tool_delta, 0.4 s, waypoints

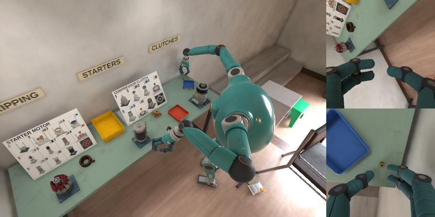R 213 1008 1425, -2 100 0, -77 -1 63, 24, tips 0 -21 145, 12 20 146, -12 20 146. L -32 845 469, -60 79 -9, 80 60 0, 20, tips 0 19 130, 12 -18 131, -12 -18 131. Base. Camera 1087, 0 73 68, 100 0 0

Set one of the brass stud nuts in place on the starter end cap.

R494501564502500504499t500501500i500500500m500500500 L500500499500500500500t500500500i500499500m500500500 B500500500
